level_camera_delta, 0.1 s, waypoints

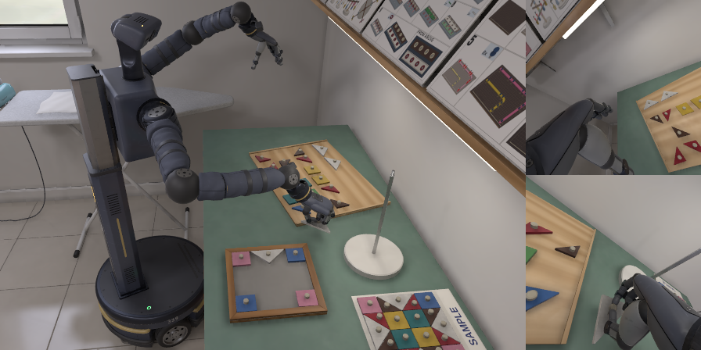R 203 868 1018, 5 100 0, 100 -5 1, 3, tips 18 34 106, 18 58 108, 7 45 63, -10 43 56, -22 41 51. L 29 522 1547, 0 100 0, -87 0 -49, 96, tips 15 12 123, 21 -106 124, 4 -106 125, -13 -107 122, -28 -104 102. Base. Camera 1740, 1 56 83, 100 -2 0

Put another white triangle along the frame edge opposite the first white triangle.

R476500452500488500497t500505498i501494497m500499501r500500500l501499501 L500500500500500500500
